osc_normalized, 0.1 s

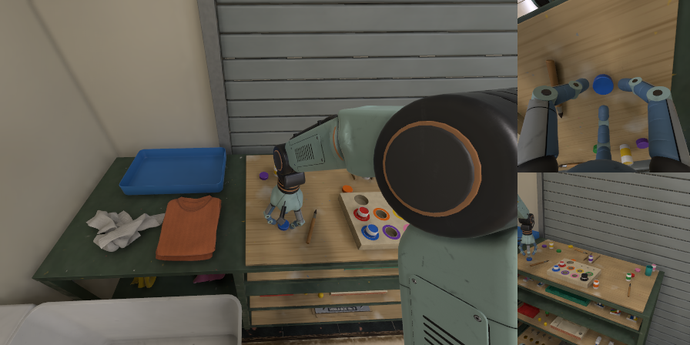R 447 109 53, 0 0 -100, 75 67 0, 50, tips 0 -33 146, 28 16 147, -28 16 146. Base. Camera 63 206 622, 73 -3 -69, -5 -100 0

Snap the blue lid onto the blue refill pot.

[0.006, -0.004, -0.039, 0.000, 0.000, 0.000, 0.30, 0.000, 0.000, 0.000, 0.000, 0.000, 0.000, 0.000, 0.000, 0.000, 0.000, 0.000, 0.000]
